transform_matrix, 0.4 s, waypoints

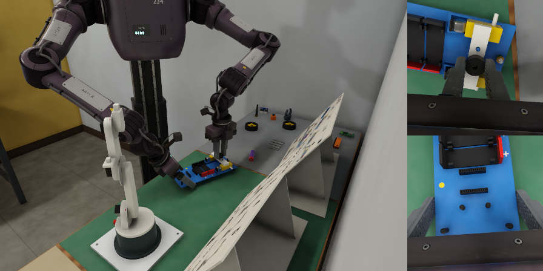R 431 19 23, -10 61 -79, 99 16 0, 99. L 408 167 68, 0 -1 -100, -28 96 -1, 23. Base. Camera 1122 -178 546, -83 32 -45, 36 93 0
right matrix: -0.122 0.987 -0.100 0.431 0.779 0.158 0.607 0.019 0.615 -0.004 -0.788 0.023; gripper: 0.099
left matrix: -0.961 -0.276 -0.001 0.408 -0.276 0.961 -0.006 0.167 0.003 -0.005 -1.000 0.068; gripper: 0.023
base: 0.000 0.000 0.000

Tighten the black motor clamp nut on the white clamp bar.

right matrix: -0.122 0.988 -0.097 0.432 0.779 0.156 0.607 0.019 0.615 -0.002 -0.788 0.023; gripper: 0.085
left matrix: -0.794 0.609 0.003 0.408 0.609 0.794 0.003 0.168 0.000 0.004 -1.000 0.068; gripper: 0.017
